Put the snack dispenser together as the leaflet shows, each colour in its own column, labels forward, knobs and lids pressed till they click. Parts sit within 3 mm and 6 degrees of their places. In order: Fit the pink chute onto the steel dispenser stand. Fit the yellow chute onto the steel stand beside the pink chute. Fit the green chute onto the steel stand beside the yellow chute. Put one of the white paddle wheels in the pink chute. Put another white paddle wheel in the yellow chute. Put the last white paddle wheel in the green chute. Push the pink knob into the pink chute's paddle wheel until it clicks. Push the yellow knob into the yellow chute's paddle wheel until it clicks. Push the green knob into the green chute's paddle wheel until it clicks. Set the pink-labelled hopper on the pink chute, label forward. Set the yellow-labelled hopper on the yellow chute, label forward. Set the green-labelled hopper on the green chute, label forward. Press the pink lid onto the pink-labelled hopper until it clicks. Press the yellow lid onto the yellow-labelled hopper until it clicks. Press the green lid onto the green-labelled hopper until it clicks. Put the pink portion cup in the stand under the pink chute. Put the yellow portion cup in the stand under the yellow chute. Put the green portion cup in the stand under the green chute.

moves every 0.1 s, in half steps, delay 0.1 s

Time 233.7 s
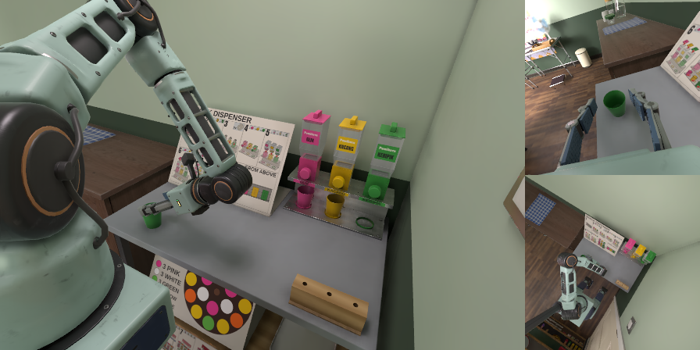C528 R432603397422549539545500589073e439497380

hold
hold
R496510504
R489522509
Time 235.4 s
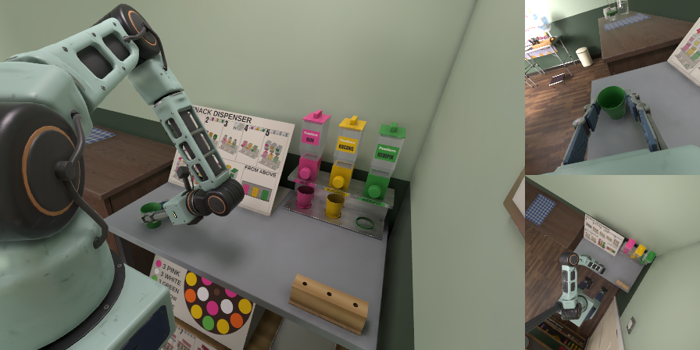C528 R427613400421548539544500590053e438505382

R500496500500500500490
R504476500500504500500
R516454502500508500500
R552448506500520500500
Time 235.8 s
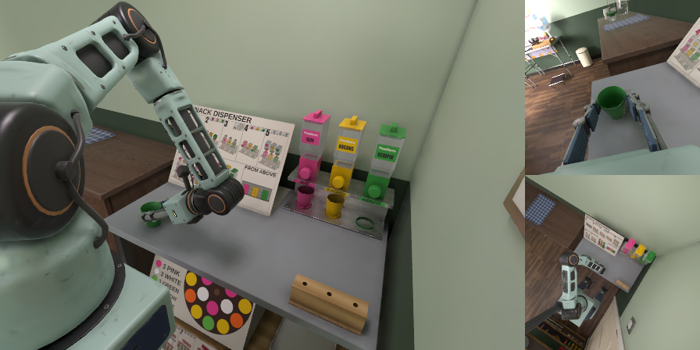C528 R429608400423548542547500588053e438500381

R589460512500530502500e545472495
R613476514500536502500e560494501
R621490515500538502500e568504501
R625498516500538500500e570510500
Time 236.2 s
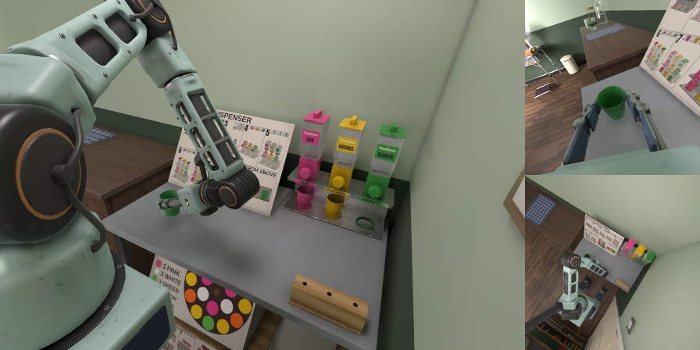C528 R448602403433548557565500576053e450497381

R625504516500536500500e569512498
R625506516500536500500e567510495
R625506514500536500500e565510491
R626506510498536500500e562508489
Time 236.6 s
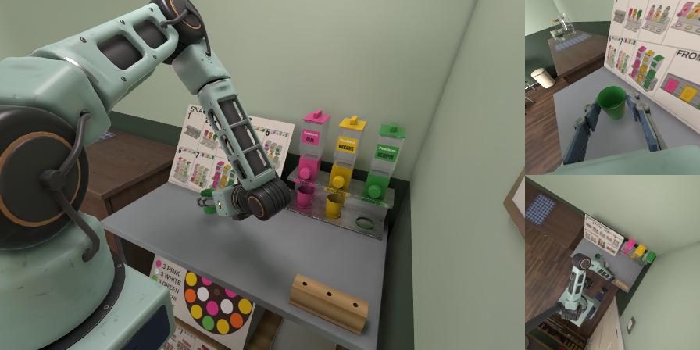C528 R478603407453547574585501553053e465500380

R624508504498536500500e556508488
R627506500500538498500e554506486
R625506496500538498500e552508484
R624506489498538500500e550504481
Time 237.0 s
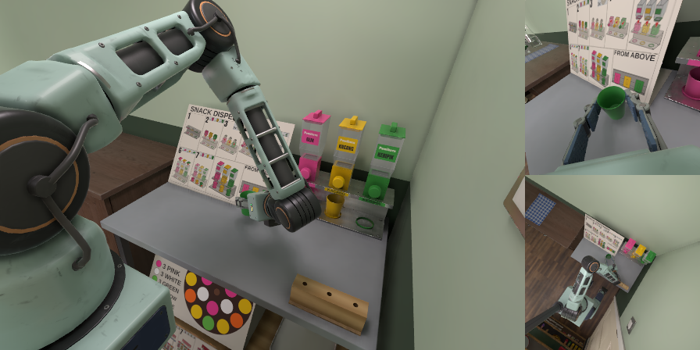C528 R506604407474548584596502528053e478502377

R625506484498536500500e548506481
R623508477500536500500e551508479
R622508473500538500500e547508479
R622508467498538500500e543508479
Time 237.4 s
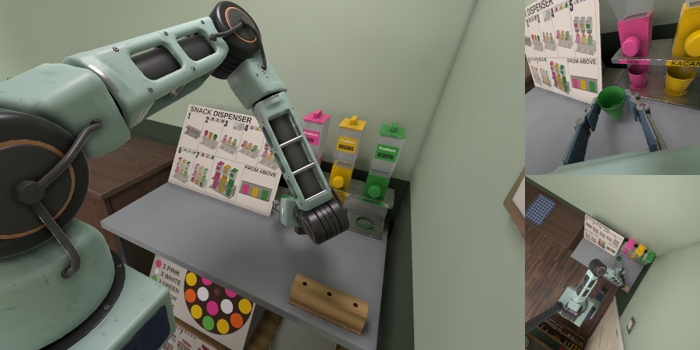C528 R530606404494548587600503505053e489504372

R619506465498536500500e539506478
R618506467498536498500e537506478
R622506471498538498500e532508479
R623506481498538500500e526510485
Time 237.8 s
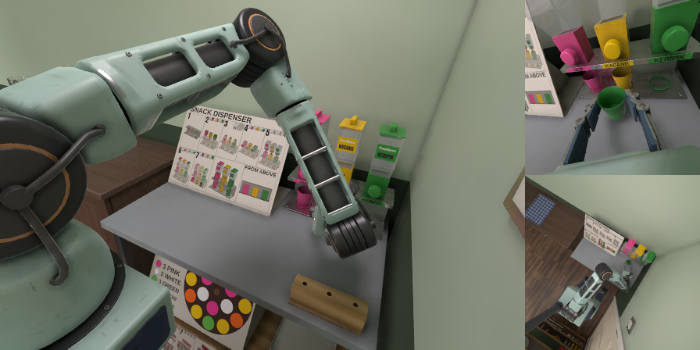C528 R559607396520549585597503475053e498506367

R619508499498538500500
R595508535500528498500
R567508564500518498500
R543508567498508500500
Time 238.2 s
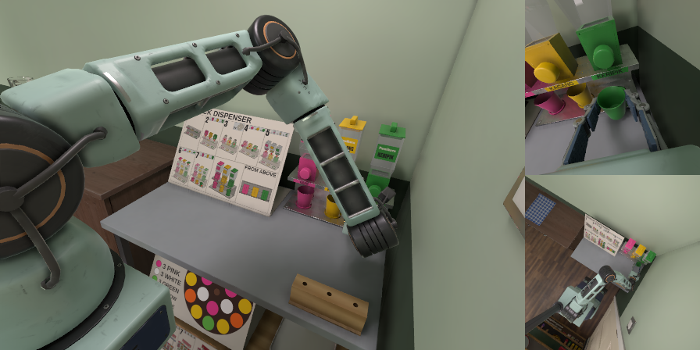C528 R581609402537549579590503456053e501508365

R525506551e491512509
R509502529
hold
hold
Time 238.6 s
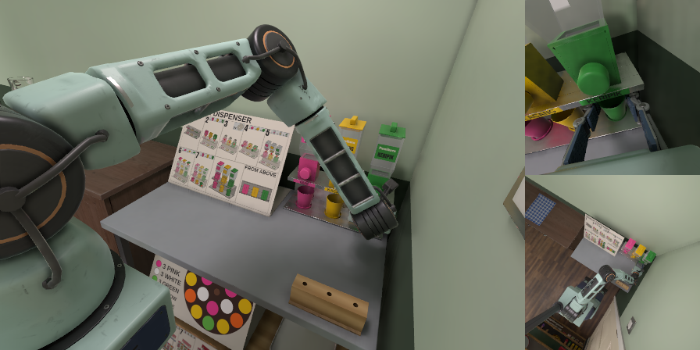C528 R584610409538550578589503455053e500510366

hold
hold
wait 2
R498502500
hold
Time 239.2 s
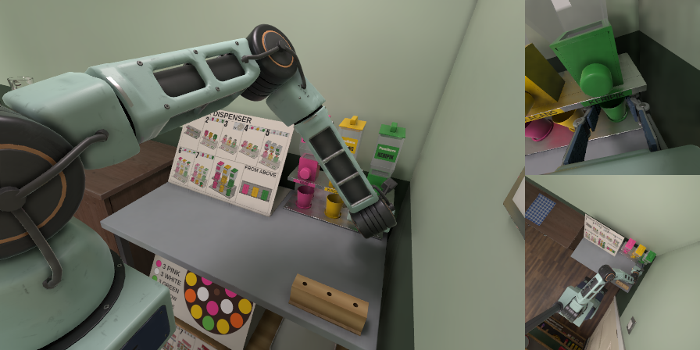C528 R584610409538550578589502455053e500510367

hold
hold
R502494504
R503488506500500498500
hold
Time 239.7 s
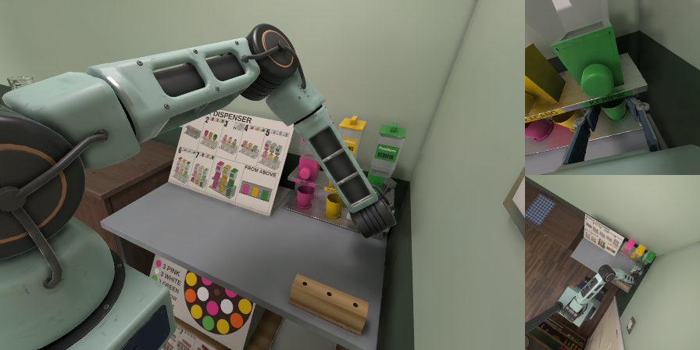C528 R584609410538549578589502455053e500509367

R502496502
hold
R500498500
hold
R500504500502500500500
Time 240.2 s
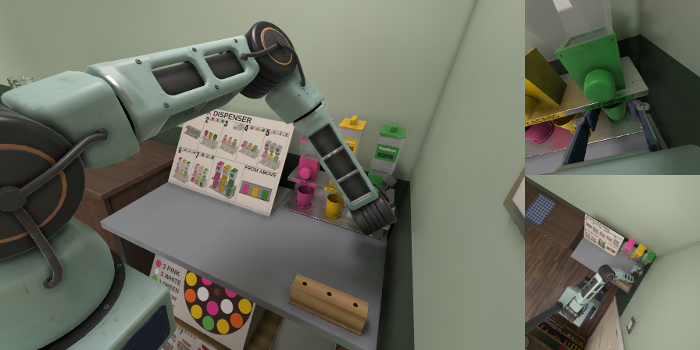C528 R584608410538549578589502455053e500509367

R500510502
R500512500
R500512500
R500512500
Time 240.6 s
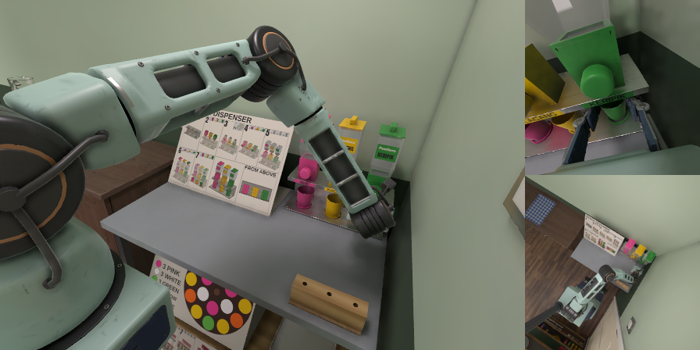C528 R584610410538549579589502455053e500511366

R500512500
hold
R500504502500498500500
hold
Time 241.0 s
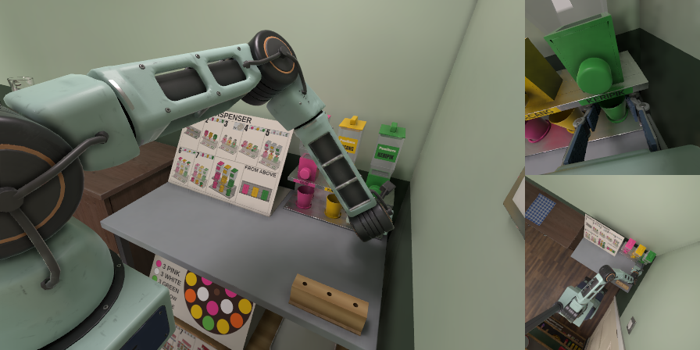C528 R584611410538548579590502456053e501512366

hold
R500500500
hold
hold
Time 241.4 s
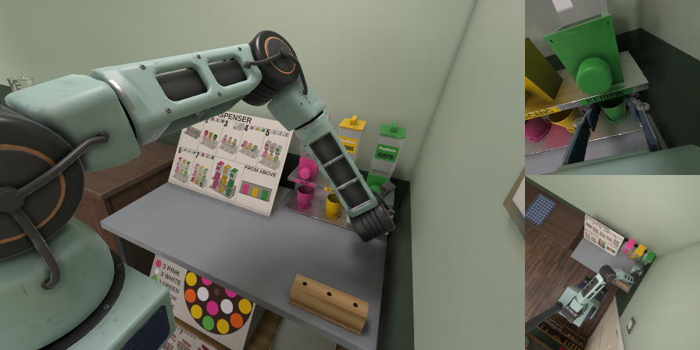C528 R584611410538548579590502456053e501512366

hold
R500502500500500500515
hold
hold
hold
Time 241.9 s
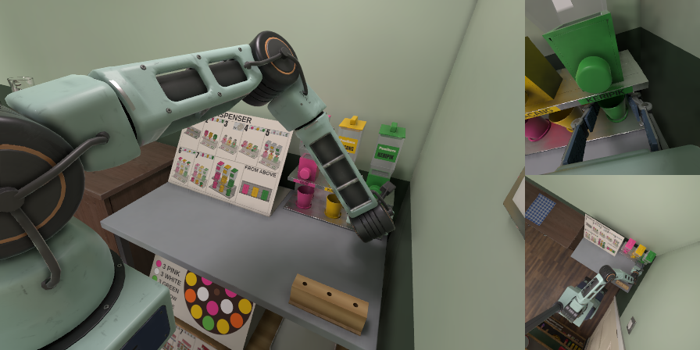C528 R584612410538548579590502456068e501512366

hold
hold
R490496481
R478490459
R467484436
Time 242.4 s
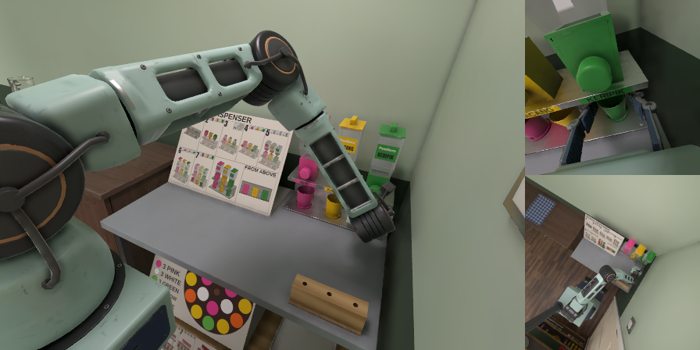C528 R583611407538548579590502456069e501510366

R458478423e496470496
R451458430500500500500e486456498
R445438448e476440499
R448426464e468428496
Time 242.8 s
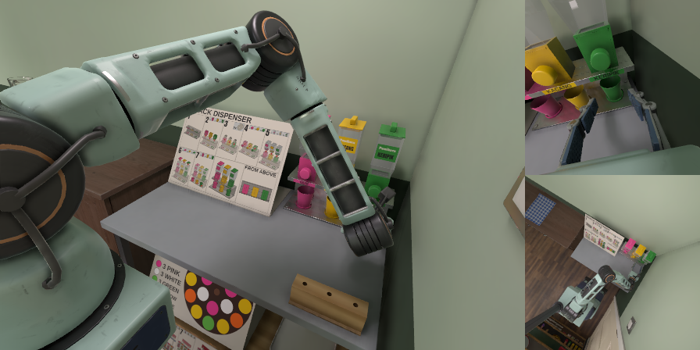C528 R574604393538548579589502455069e498500365

R452430475e466432494
R462444482
R471462485
R485482490
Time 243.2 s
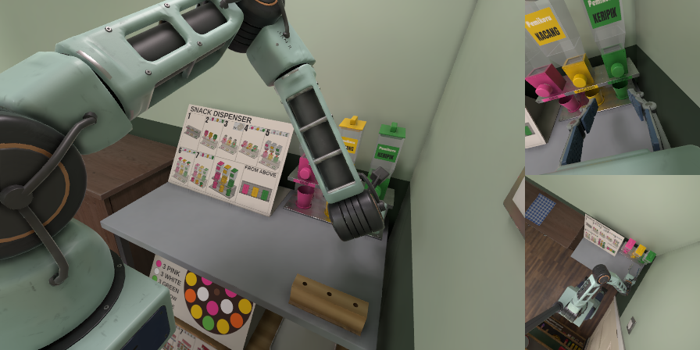C528 R564591387538549579589502455069e492488364

hold
hold
hold
hold
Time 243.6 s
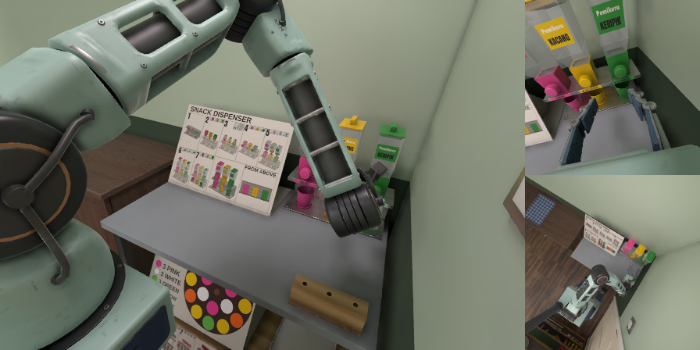C528 R563589386538549579590502456069e492488364

hold
hold
hold
hold
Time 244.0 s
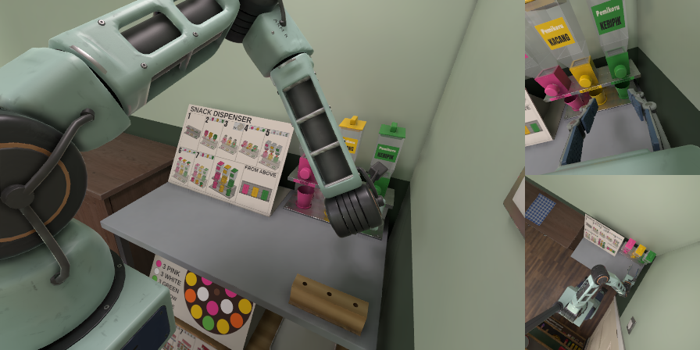C528 R563589386538548579590502456069e492488364

hold
hold
hold
hold
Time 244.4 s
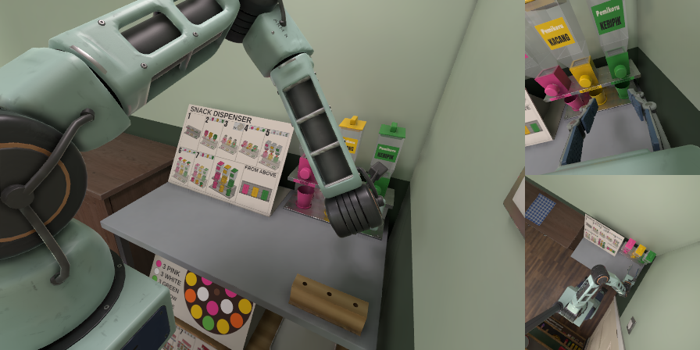C528 R563589386538548579590502456069e492488364

done
